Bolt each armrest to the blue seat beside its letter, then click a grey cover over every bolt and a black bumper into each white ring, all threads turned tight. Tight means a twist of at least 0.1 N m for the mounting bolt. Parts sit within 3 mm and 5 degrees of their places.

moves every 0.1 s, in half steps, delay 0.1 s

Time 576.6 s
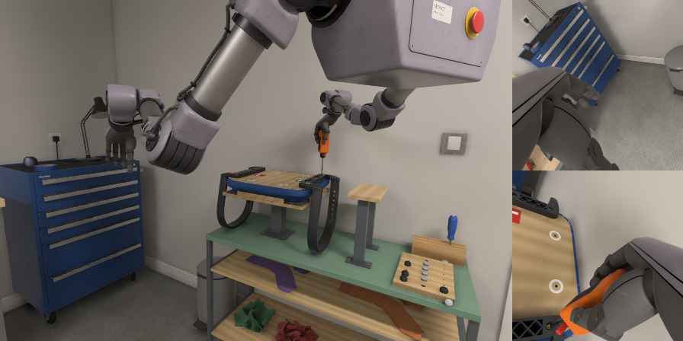C509 R581518592504600504457499590033t528523624i523573626m505569625r488564621l468566609e601490492 L401533466500600500547500412096t515512623i526395624m505394625r484394622l460398603e461509385

hold
R500500500
R500506500
R499510502
R499512502
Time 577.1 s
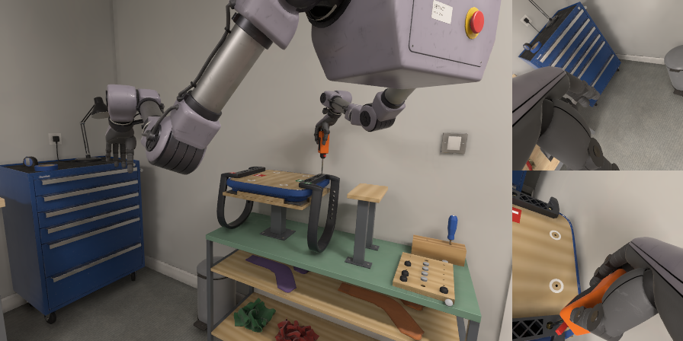C509 R581520592504600504457499590033t528523624i523573626m505569625r488564621l468566609e601490492 L401533466500600500547500412096t515512623i526395624m505394625r484394622l460398603e461509385

R500512500
R501514498
R501514498498502499500
hold
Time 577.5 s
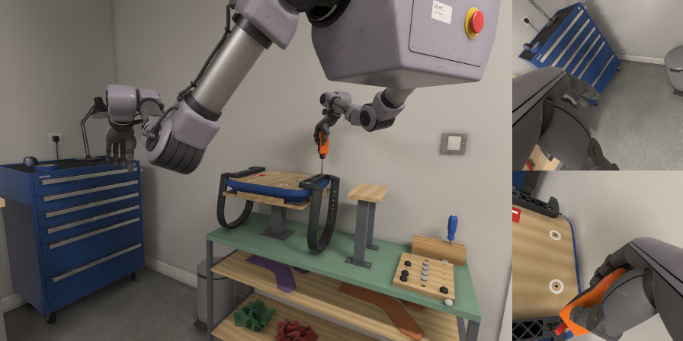C509 R580520593504600504458498591033t529524624i523573626m505569625r488563621l468566609e601490492 L401533466500600500547500412096t515512623i526395624m505394625r484394622l460398603e461509385

hold
hold
hold
R501514496
